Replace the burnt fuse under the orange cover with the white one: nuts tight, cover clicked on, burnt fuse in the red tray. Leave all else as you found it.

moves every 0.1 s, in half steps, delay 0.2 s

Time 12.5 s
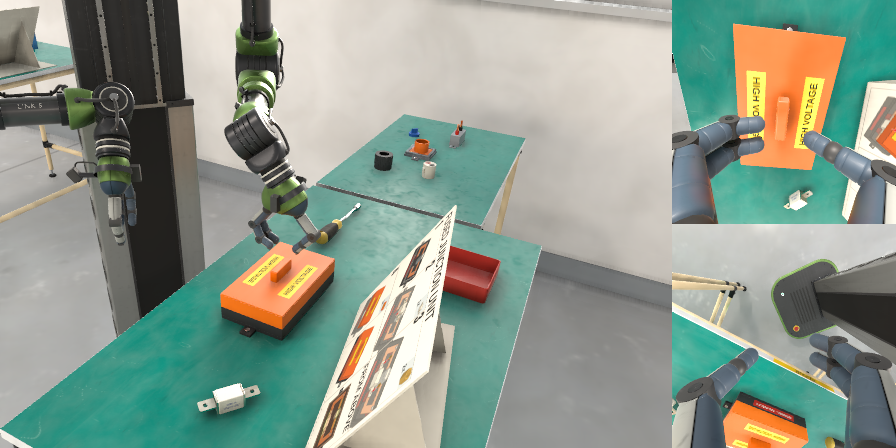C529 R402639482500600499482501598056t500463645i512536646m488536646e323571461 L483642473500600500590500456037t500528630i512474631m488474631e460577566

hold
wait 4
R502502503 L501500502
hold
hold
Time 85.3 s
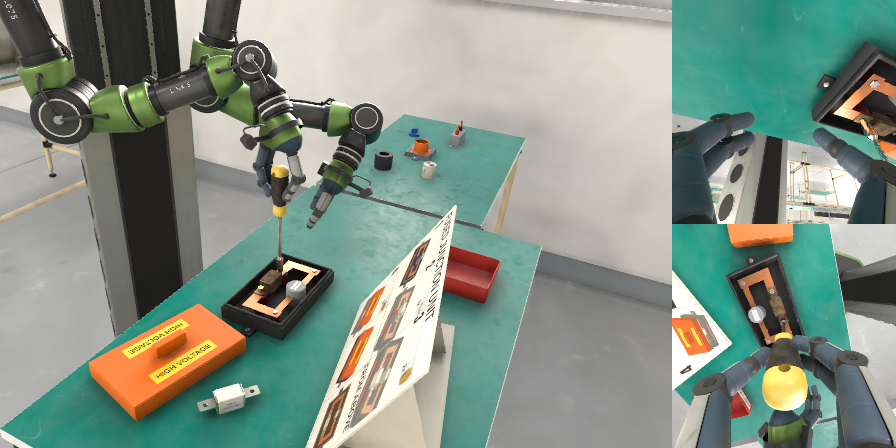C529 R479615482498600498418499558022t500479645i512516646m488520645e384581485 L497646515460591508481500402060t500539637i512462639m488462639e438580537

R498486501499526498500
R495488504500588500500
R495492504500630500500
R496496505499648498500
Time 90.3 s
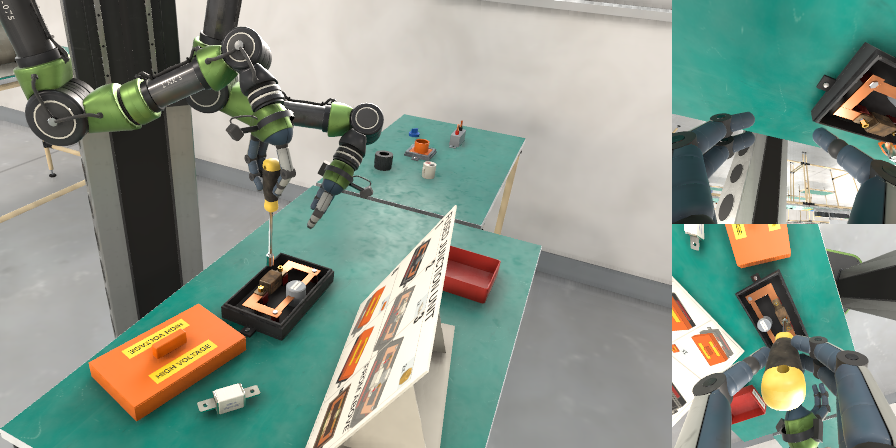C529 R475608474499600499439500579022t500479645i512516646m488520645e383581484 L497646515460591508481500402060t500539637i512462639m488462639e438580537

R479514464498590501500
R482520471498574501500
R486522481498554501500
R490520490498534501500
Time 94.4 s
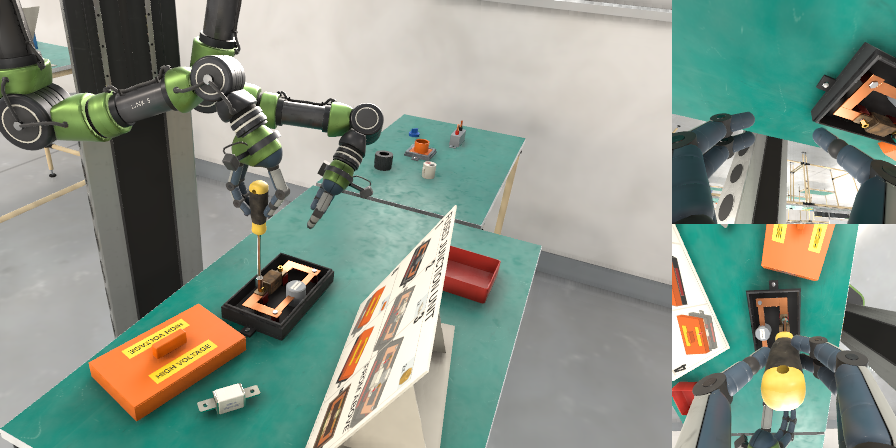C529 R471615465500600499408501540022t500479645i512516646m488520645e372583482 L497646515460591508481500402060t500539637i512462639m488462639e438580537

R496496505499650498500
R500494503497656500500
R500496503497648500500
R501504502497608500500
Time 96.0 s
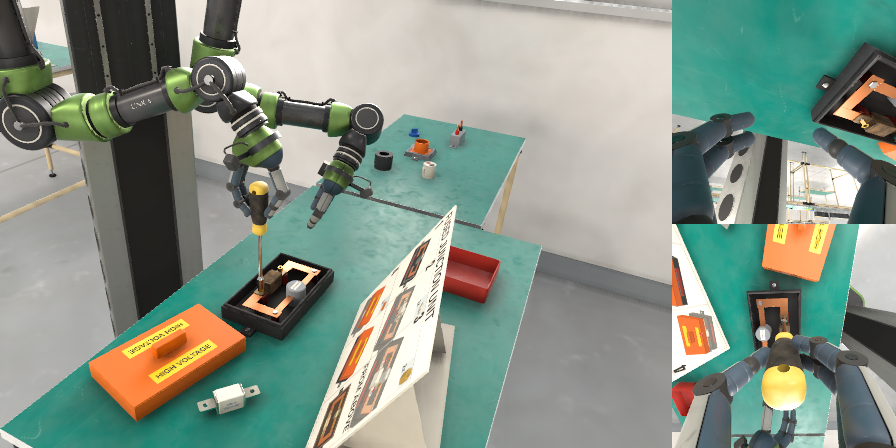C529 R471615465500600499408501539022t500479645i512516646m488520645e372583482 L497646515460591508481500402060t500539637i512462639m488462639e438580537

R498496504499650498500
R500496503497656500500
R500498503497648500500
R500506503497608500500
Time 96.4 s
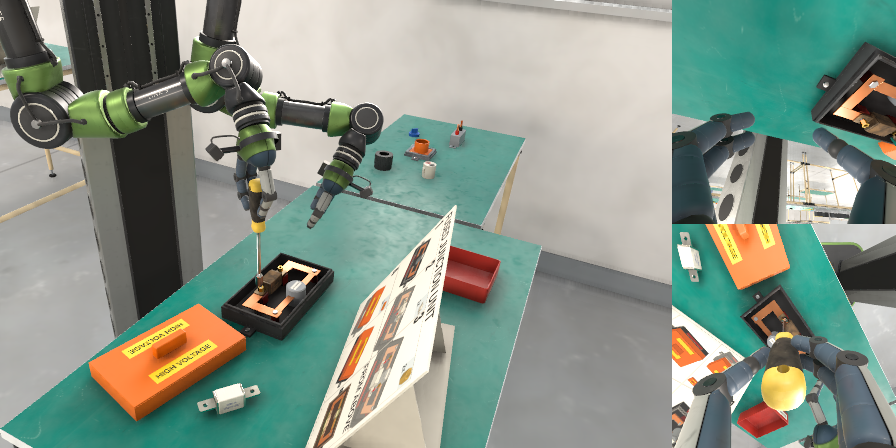C529 R470614466500600500456500590022t500479645i512516646m488520645e378582483 L497646515460591508481500402060t500539637i512462639m488462639e438580537

R498512501498552501500
R497512500498474501500
R496508498500410503500
R494506499500366503500
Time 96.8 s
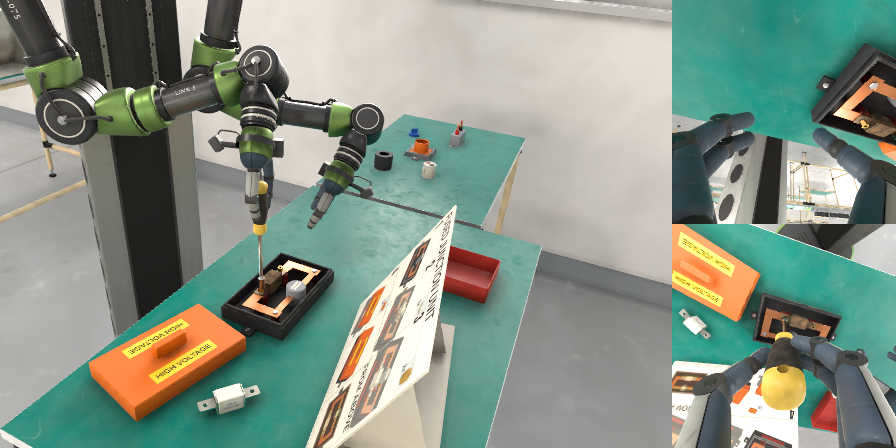C529 R471615466500600499509501600022t500479645i512516646m488520645e388580483 L497646515460591508481500402060t500539637i512462639m488462639e438580537

R496506498500348500500
R498506497499344498500
R499504496500352497500
R500496497499392496500
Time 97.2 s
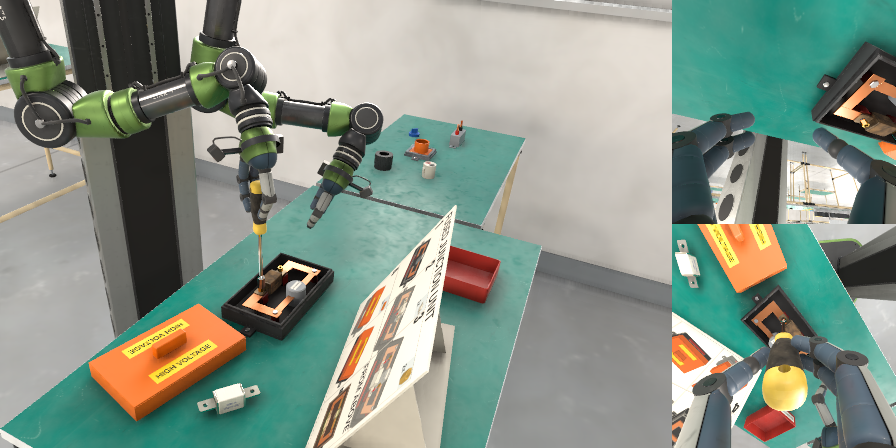C529 R471616466499600500442500581022t500479645i512516646m488520645e380582483 L497646515460591508481500402060t500539637i512462639m488462639e438580537

R500488497500448497500
R497488500499524498500
R497490502500588500500
R496494505500630500500
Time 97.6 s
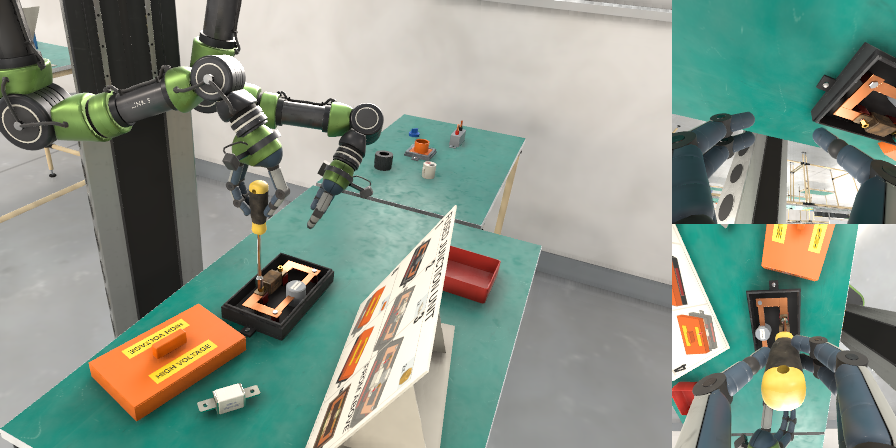C529 R471615465500600499408501540022t500479645i512516646m488520645e372583482 L497646515460591508481500402060t500539637i512462639m488462639e438580537

R496496505499650498500
R498494504497656500500
R500496503497650500500
R501504502497608500500
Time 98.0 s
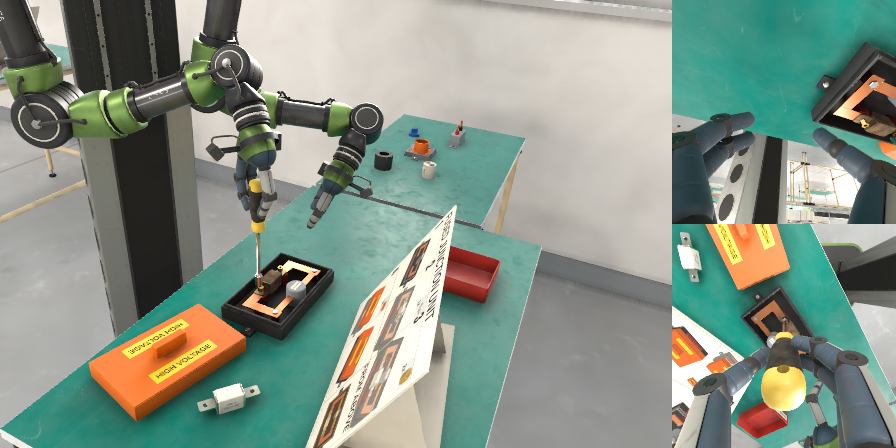C529 R470614466500600500456500590022t500479645i512516646m488520645e378582483 L497646515460591508481500402060t500539637i512462639m488462639e438580537

R498512501497552500500
R497514500498472501500
R497508500500408503500
R494506499501366502500
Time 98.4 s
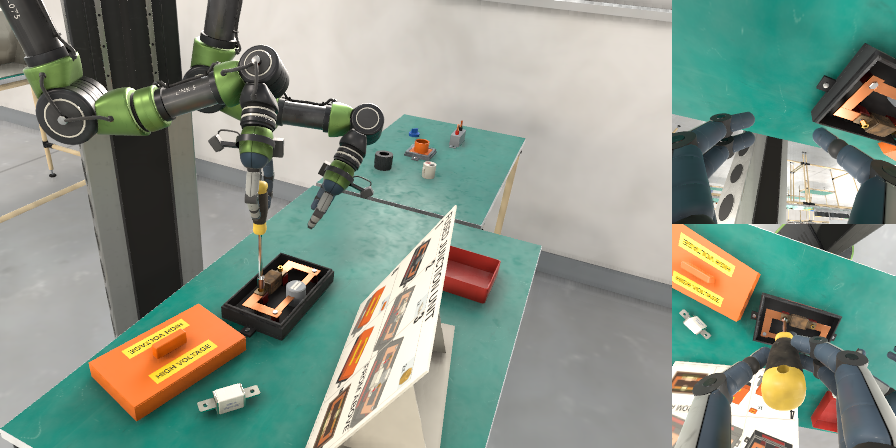C529 R471615466500600499509501600022t500479645i512516646m488520645e388580483 L497646515460591508481500402060t500539637i512462639m488462639e438580537

R496506498500350500500
R498506497499344498500
R499506496499350498500
R502506496499392496500
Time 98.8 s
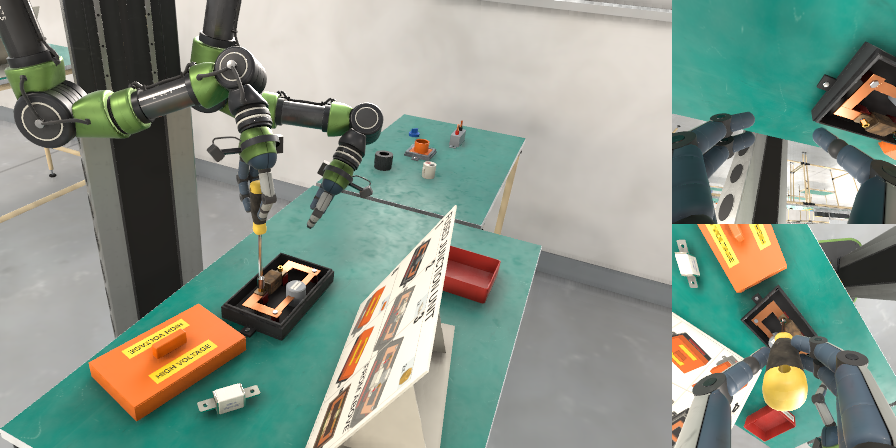C529 R471615466499600500442500582022t500479645i512516646m488520645e379582483 L497646515460591508481500402060t500539637i512462639m488462639e438580537

R500506497499440496500
R499506498500476497500
hold
hold
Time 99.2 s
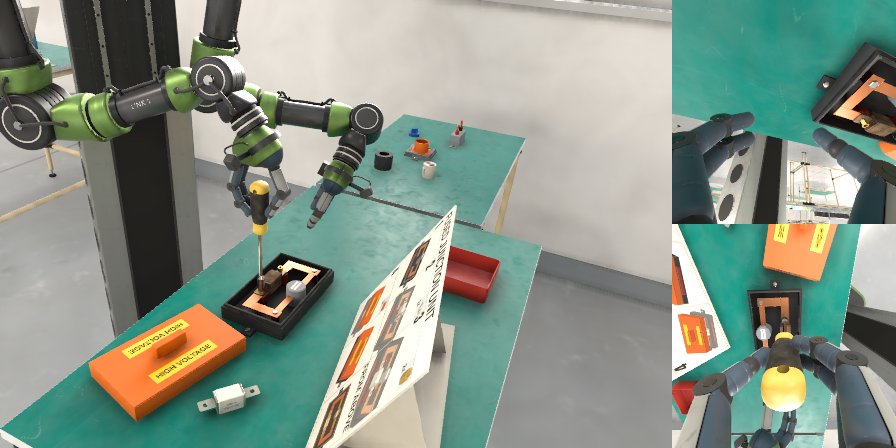C529 R471615465501600499407501538022t500479645i512516646m488520645e372583482 L497646515460591508481500402060t500539637i512462639m488462639e438580537

hold
R496496501
R496488501498508501500
R497488502500548503500
R497490502498596501500
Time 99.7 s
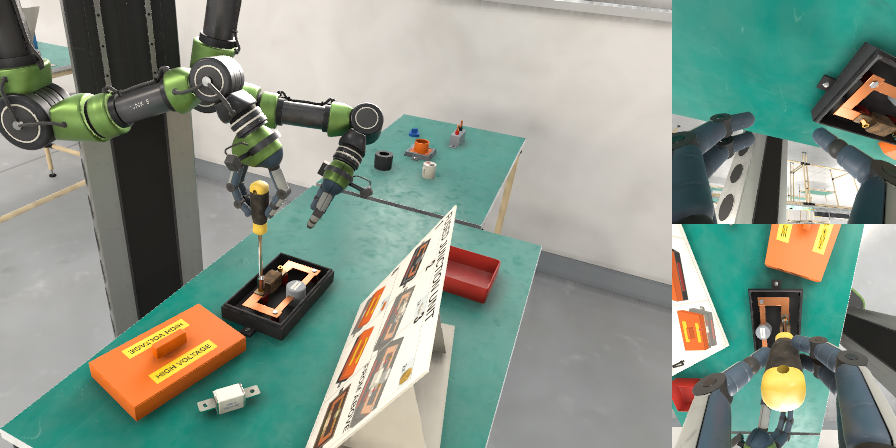C529 R471615465501600499407501536022t500479645i512516646m488520645e372583482 L497646515460591508481500402060t500539637i512462639m488462639e438580537

R496494505500632500500
R496496505499650498500
R499496506497656500500
R500496503497650500500
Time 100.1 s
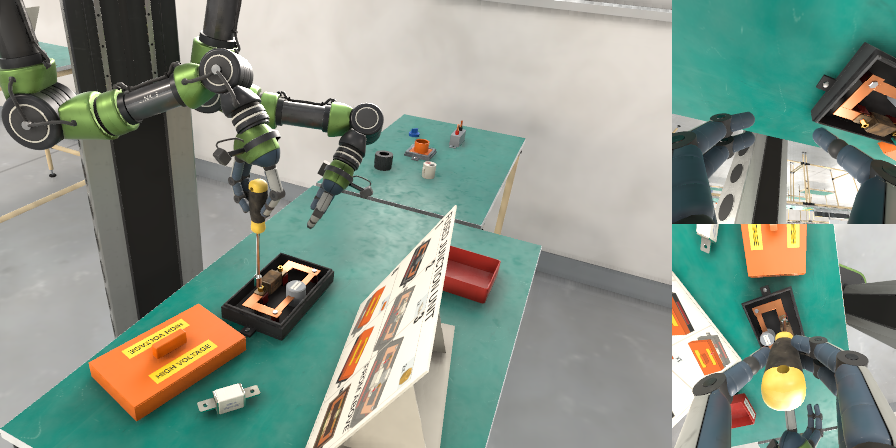C529 R471614465499600500429500571022t500479645i512516646m488520645e376583482 L497646515460591508481500402060t500539637i512462639m488462639e438580537

R500504503496608501500
R498512501498552501500
R497514500498472501500
R496508498501408502500
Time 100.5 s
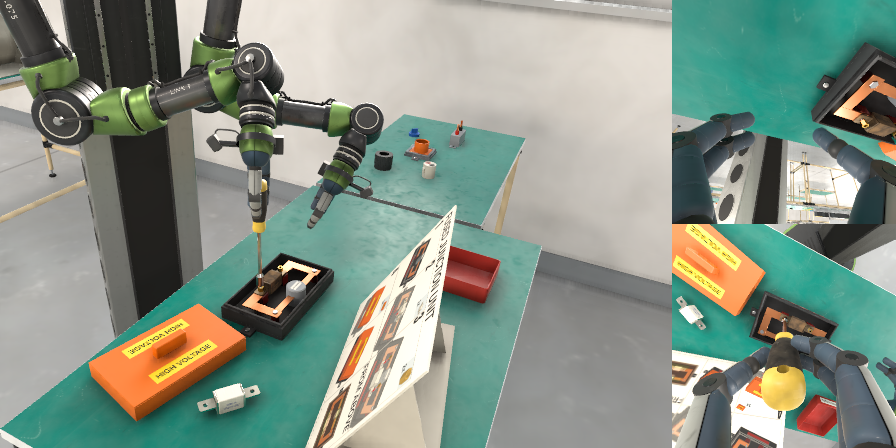C529 R471614466500600500503500600022t500479645i512516646m488520645e388580483 L497646515460591508481500402060t500539637i512462639m488462639e438580537

R496506498501366502500
R496506498500350500500
R498506497499344498500
R499504496500350497500
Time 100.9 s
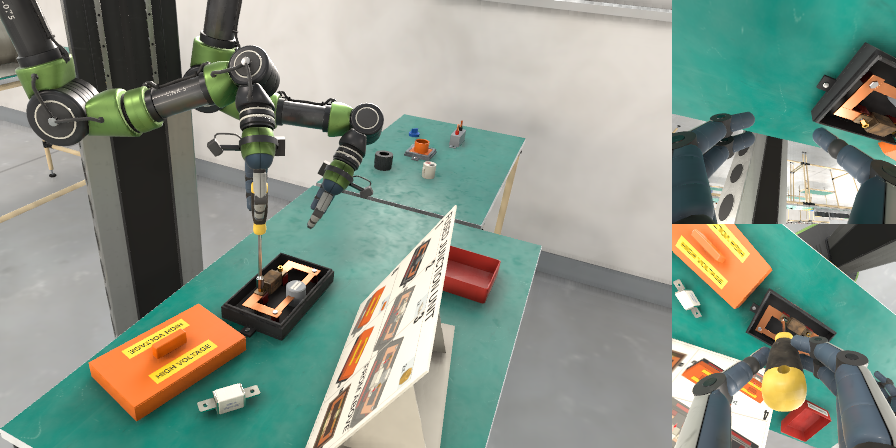C529 R471615466499600500471500596022t500479645i512516646m488520645e383581483 L497646515460591508481500402060t500539637i512462639m488462639e438580537

R500496497500392497500
R500488497500448497500
R498488501500524497500
R497490502499588498500
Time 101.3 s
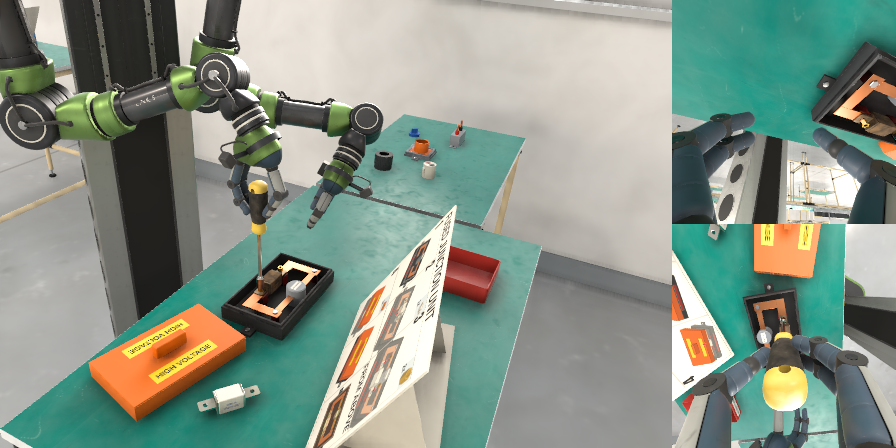C529 R471615465499600499411500545022t500479645i512516646m488520645e373583482 L497646515460591508481500402060t500539637i512462639m488462639e438580537

R496494505499632498500
R496496505499650498500
R498494504497656500500
R500496503497648500500
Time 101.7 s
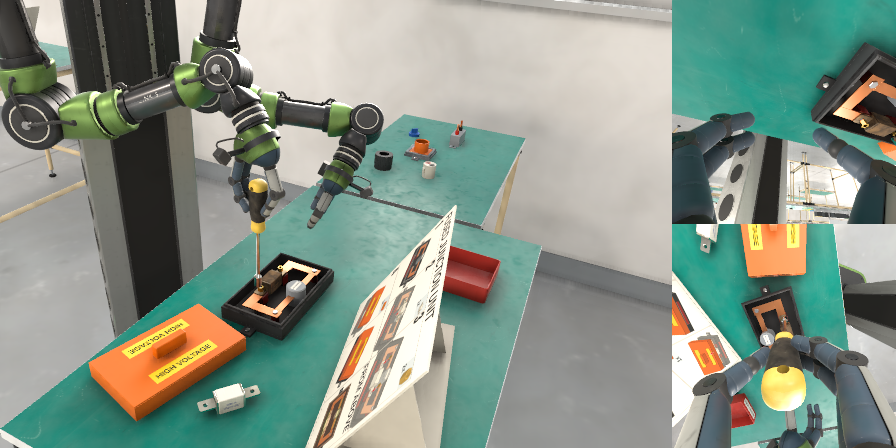C529 R471614466499600500429500571022t500479645i512516646m488520645e376583482 L497646515460591508481500402060t500539637i512462639m488462639e438580537

R501504502497608500500
R500512500498552501500
R497514500498474501500
R497508500501408502500
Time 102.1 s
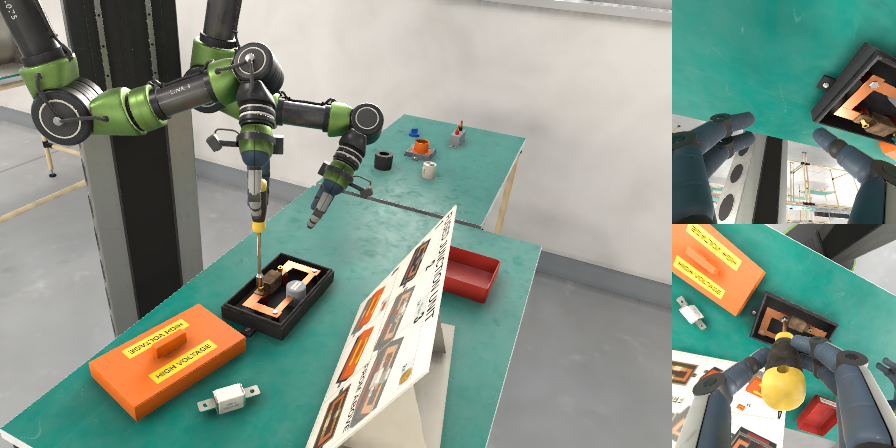C529 R471614466500600500503500600022t500479645i512516646m488520645e388580483 L497646515460591508481500402060t500539637i512462639m488462639e438580537

R494506499501366502500
R496506498500348500500
R498506497499344498500
R499504496500350497500
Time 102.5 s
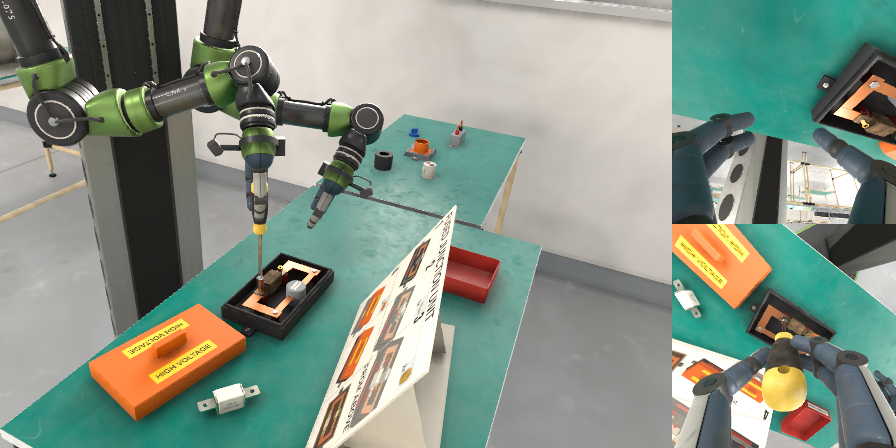C529 R471615466499600500472500596022t500479645i512516646m488520645e383581483 L497646515460591508481500402060t500539637i512462639m488462639e438580537

R500496497499392496500
R500488497499448496500
R498488501499526498500
R497490502500588500500
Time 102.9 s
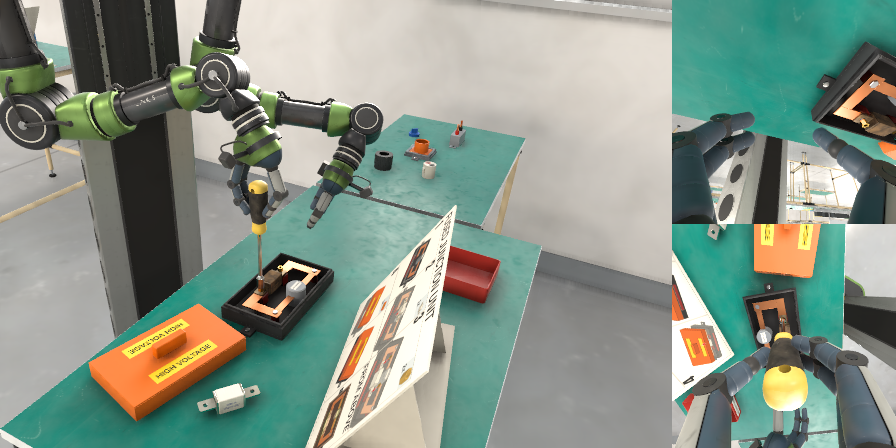C529 R471615465499600499411500545022t500479645i512516646m488520645e373583482 L497646515460591508481500402060t500539637i512462639m488462639e438580537

R496494505500630500500
R496496505499648498500
R498496504497656500500
R500496503497650500500
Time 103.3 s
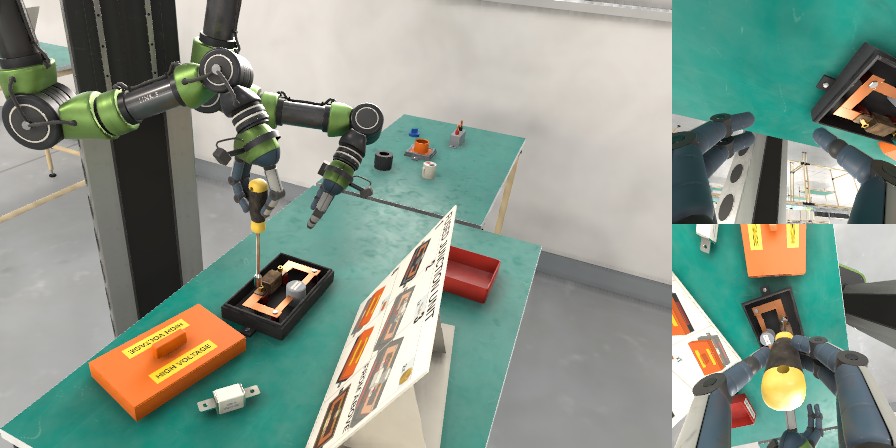C529 R471614466499600500429499571022t500479645i512516646m488520645e376583482 L497646515460591508481500402060t500539637i512462639m488462639e438580537

R501504502497608500500
R498512501497552500500
R497514500498472501500
R497508500500408503500
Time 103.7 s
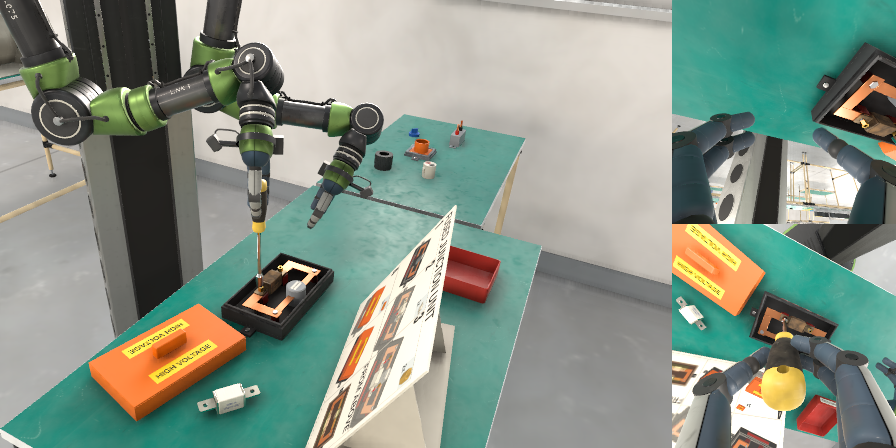C529 R471614466500600500503500600022t500479645i512516646m488520645e388580483 L497646515460591508481500402060t500539637i512462639m488462639e438580537

R494506499501366502500
R496506498500350500500
R498506497499344498500
R499504496500350497500
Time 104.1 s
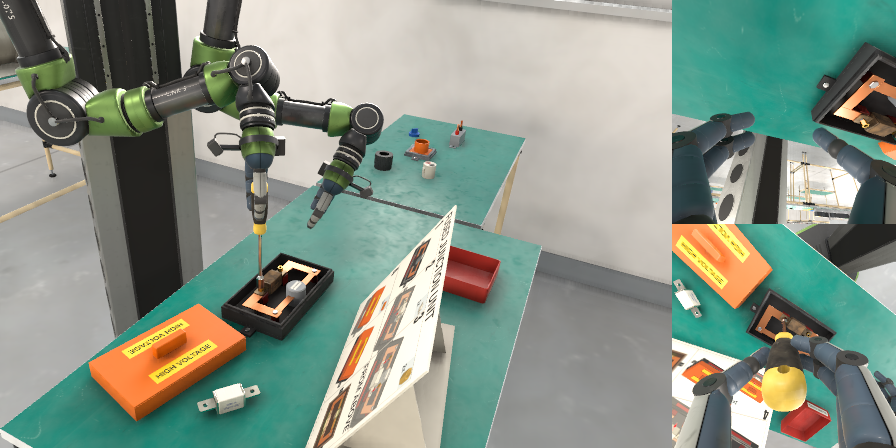C529 R471615466499600499471500596022t500479645i512516646m488520645e383581483 L497646515460591508481500402060t500539637i512462639m488462639e438580537

R500496497500392497500
R500488497500448497500
R498488501499526498500
R497490502499588498500
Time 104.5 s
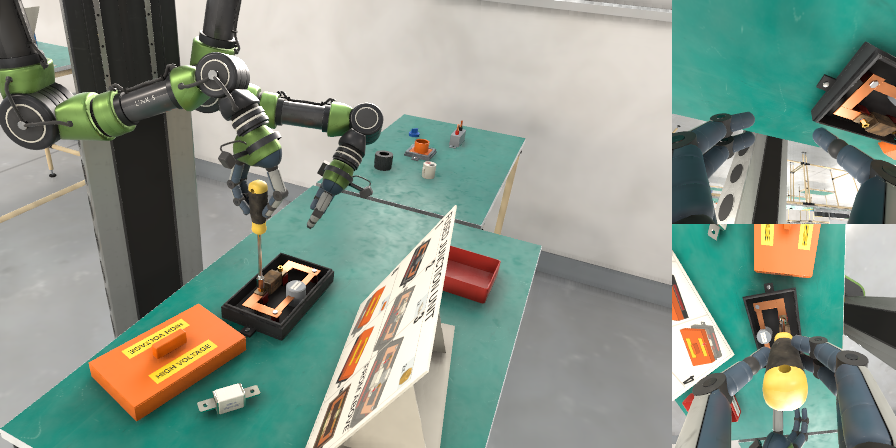C529 R471615465499600499411500545022t500479645i512516646m488520645e373583482 L497646515460591508481500402060t500539637i512462639m488462639e438580537

R496494505499630498500
R498494504499648498500
R501494504499656498500
R500496503497650500500
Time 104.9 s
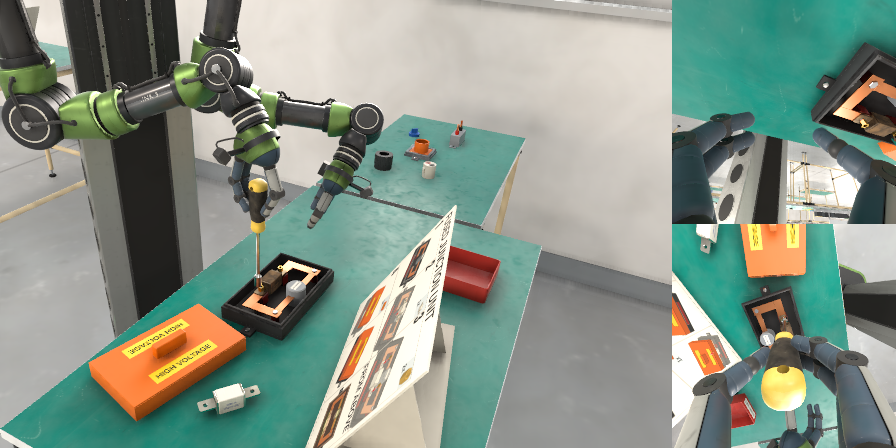C529 R470614466499600499429500571022t500479645i512516646m488520645e376583482 L497646515460591508481500402060t500539637i512462639m488462639e438580537

R500506503497608500500
R498514501497552502500
R497514500498472501500
R497506500501408502500
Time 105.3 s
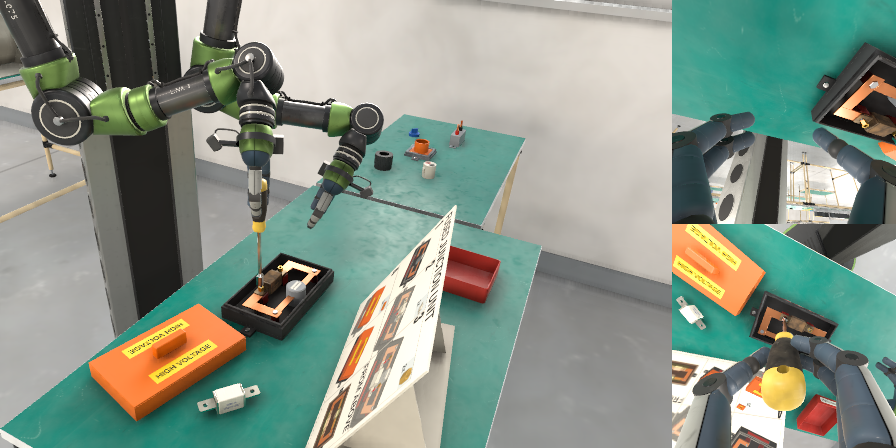C529 R471614466500600500503500600022t500479645i512516646m488520645e388580483 L497646515460591508481500402060t500539637i512462639m488462639e438580537

R494506499501366502500
R495506496500350500500
R498506497499344498500
R499504496500350497500
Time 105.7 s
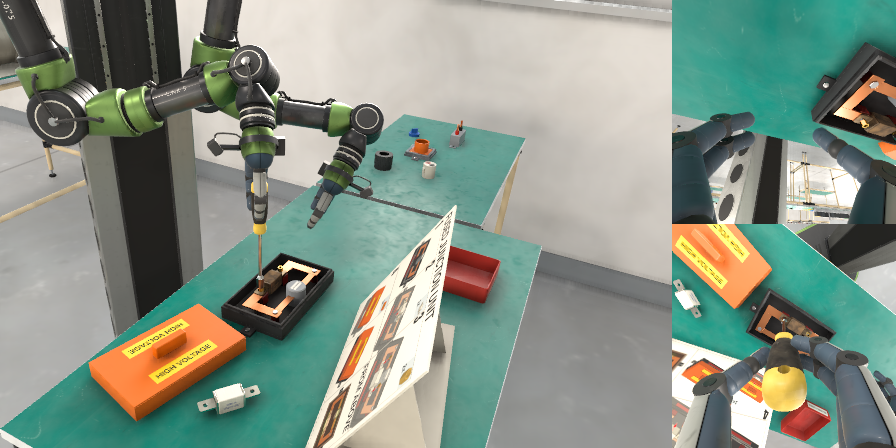C529 R471615466499600500471500596022t500479645i512516646m488520645e383581483 L497646515460591508481500402060t500539637i512462639m488462639e438580537

R500496497500392497500
R500488497500448497500
R498488501499524498500
R497488502499588498500
